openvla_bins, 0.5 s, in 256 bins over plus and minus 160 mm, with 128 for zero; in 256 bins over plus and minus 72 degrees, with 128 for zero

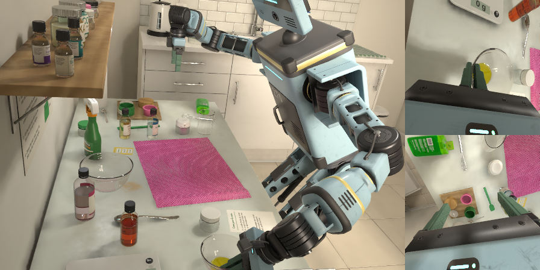R -115 -303 1651, -10 90 43, 20 44 -88, 110. L 56 323 907, -67 55 49, -6 -70 71, 6. Base. Camera 714, 10 -90 -43

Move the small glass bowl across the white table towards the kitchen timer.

147 139 167 128 100 120 239 129 94 125 128 131 129 0 128 128 128
